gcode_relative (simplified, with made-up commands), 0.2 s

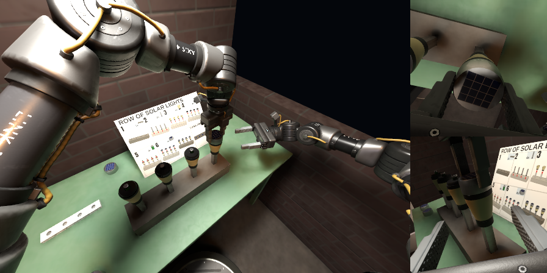R 553 -157 221, -11 99 -7, 99 11 0, 80. L 541 -51 251, 0 0 -100, 60 -80 1, 58. Base. Camera 132 -2 660, 70 -1 -71, -2 -100 0

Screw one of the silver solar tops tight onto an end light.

T2 G91 G1 X-0.6 Y0.4 Z-0.1 A-0.1 B0.1 C-12.2 S51.3
